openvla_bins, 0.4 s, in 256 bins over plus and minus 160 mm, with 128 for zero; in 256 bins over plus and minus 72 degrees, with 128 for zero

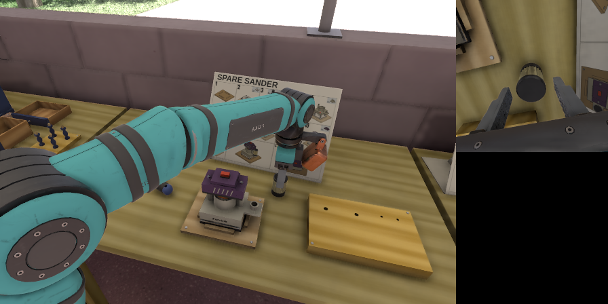R 158 70 781, -1 80 60, 25 -58 78, 62. Camera 1434, 1 -80 -60

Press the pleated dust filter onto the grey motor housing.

128 130 130 128 128 128 144
